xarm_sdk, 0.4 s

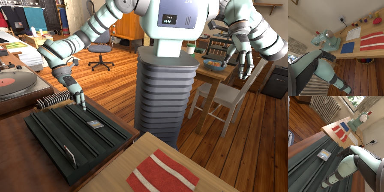R 315 -431 877, -5 -4 -100, 73 68 -7, 56, tips 13 -8 104, 13 85 105, 6 36 63. L 389 113 1060, 0 0 -100, -100 0 0, 81, tips 13 10 103, 18 -89 104, 3 -90 105. Base. Camera 807 -256 1217, -84 15 -52, 13 99 7
right.set_servo_cartesian([315.0, -430.6, 876.9, -176.2, -0.3, 132.9])
right.set_gripper_position(591)
right.move_thumb(12.8, -7.8, 104.1)
right.move_index(12.6, 85.3, 105.1)
right.move_middle(5.5, 36.5, 62.8)
left.set_servo_cartesian([389.0, 113.1, 1059.8, 179.9, 0.0, -90.0])
left.set_gripper_position(850)
left.move_thumb(12.7, 10.3, 103.3)
left.move_index(17.8, -89.1, 104.3)
left.move_middle(3.5, -89.6, 105.2)
base.move(0.0, 0.0, 0.0)

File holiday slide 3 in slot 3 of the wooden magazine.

right.set_servo_cartesian([317.2, -423.1, 874.1, -176.7, 2.5, 133.4])
right.set_gripper_position(611)
right.move_thumb(12.8, -7.7, 104.5)
right.move_index(12.5, 85.3, 105.0)
right.move_middle(5.5, 36.5, 62.9)
left.set_servo_cartesian([388.8, 113.1, 1059.9, 179.9, 0.0, -90.0])
base.move(0.0, -0.1, 0.0)
